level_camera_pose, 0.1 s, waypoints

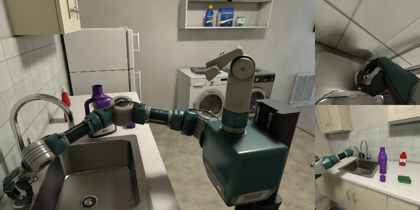R -477 561 539, -4 99 10, -98 -6 18, 38, tips 15 20 124, 24 73 125, 6 73 125, -10 41 66, -21 39 60. Camera 759, 0 38 93, 100 0 0
R381640385496599510402494518038t500500500i500500500m500500500r500500500l500500500

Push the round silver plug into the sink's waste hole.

R381640385496599510402494518024t500508500i500493500m500493500r500499500l499500500
